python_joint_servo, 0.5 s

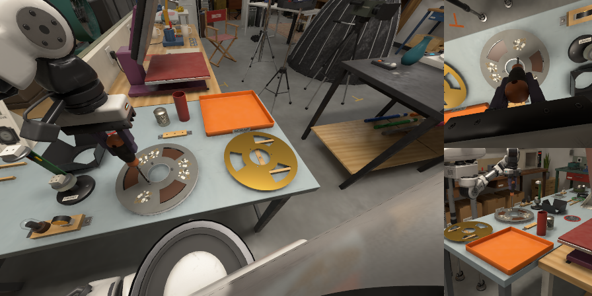R joints -87 109 53 122 53 108 143, 533 106 191, 0 0 -100, 19 98 0, 31. Torso joints 526. Base. Camera 242 -28 454, 61 -23 -76, -36 -93 0
arm.servo_j([-1.520, 1.894, 0.924, 2.128, 0.926, 1.890, 2.503])
arm.gripper.move(0.031)
torso.move(0.526)
base.move(0.000, 0.000, 0.000)

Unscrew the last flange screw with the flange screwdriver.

arm.servo_j([-1.589, 1.966, 0.967, 2.142, 0.901, 1.801, 1.812])
arm.gripper.move(0.022)
torso.move(0.525)
